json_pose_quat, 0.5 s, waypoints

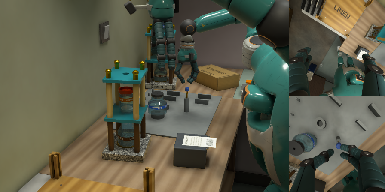R 226 -547 160, 1 1 -100, -97 -23 -1, 16, tips 0 -16 143, 12 17 145, -12 16 145. L 491 187 469, 0 0 -100, 0 -100 0, 126, tips 0 75 145, 12 -74 147, -12 -74 147. Base. Camera 671 1088 703, -14 -93 -34, -99 16 -1
{"right": {"position": [0.226, -0.547, 0.160], "rotation": [0.004, -0.785, 0.619, -0.001], "gripper": 0.016, "thumb": [0.000, -0.016, 0.143], "index": [0.012, 0.017, 0.145], "middle": [-0.012, 0.016, 0.145]}, "left": {"position": [0.491, 0.187, 0.469], "rotation": [0.000, -1.000, 0.000, 0.000], "gripper": 0.126, "thumb": [0.000, 0.075, 0.145], "index": [0.012, -0.074, 0.147], "middle": [-0.012, -0.074, 0.147]}, "base": [0.000, 0.000, 0.000]}

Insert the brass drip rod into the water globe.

{"right": {"position": [0.221, -0.548, 0.152], "rotation": [-0.001, -0.785, 0.619, 0.000], "gripper": 0.025, "thumb": [0.000, -0.021, 0.145], "index": [0.012, 0.020, 0.146], "middle": [-0.012, 0.021, 0.147]}, "left": {"position": [0.492, 0.187, 0.467], "rotation": [0.000, -1.000, -0.001, 0.000]}}
